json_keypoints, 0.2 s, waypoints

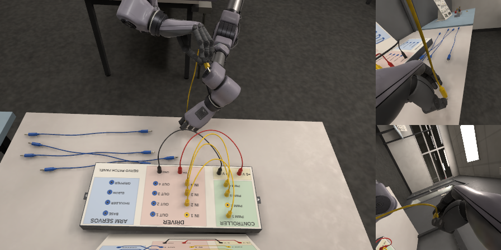R 710 23 393, 51 52 -68, -17 84 52, 5, tips 15 35 124, 21 56 126, 5 55 125, -11 49 122, -29 50 109. L 656 -5 42, -32 -19 -93, -66 74 8, 31, tips 15 -24 125, 23 -70 125, 5 -70 126, -11 -40 66, -27 -38 60. Base. Camera 1286 -33 839, -61 3 -79, -1 100 4
{"right": {"points": [649.0, -40.2, 474.4, 712.4, 12.3, 386.2, 708.2, 33.1, 399.1], "thumb": [14.8, 35.5, 124.3], "index": [21.2, 56.2, 126.3], "middle": [5.0, 54.6, 125.2], "ring": [-10.9, 48.5, 121.7], "little": [-28.7, 50.0, 109.4]}, "left": {"points": [694.2, 17.5, 153.1, 638.6, 14.0, 43.8, 672.7, -24.1, 39.7], "thumb": [15.3, -23.8, 124.6], "index": [22.6, -70.3, 125.0], "middle": [5.0, -70.0, 125.6], "ring": [-11.3, -40.1, 66.4], "little": [-27.0, -37.6, 59.9]}, "base": [0.0, 0.0, 0.000]}

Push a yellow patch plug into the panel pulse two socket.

{"right": {"points": [648.9, -40.1, 474.3, 711.9, 14.3, 387.4, 708.6, 31.1, 397.8], "thumb": [17.8, 52.7, 118.0], "index": [20.3, 40.9, 120.5], "middle": [5.0, 50.9, 123.3], "ring": [-10.6, 48.5, 121.7], "little": [-29.1, 49.9, 109.4]}, "left": {"points": [692.2, 16.5, 153.1, 637.4, 12.2, 43.7, 669.9, -24.3, 39.8], "thumb": [15.3, -25.8, 124.6], "index": [22.6, -68.3, 126.0], "middle": [5.0, -68.0, 125.6], "little": [-27.1, -36.9, 59.4]}, "base": [0.1, 0.0, 0.000]}
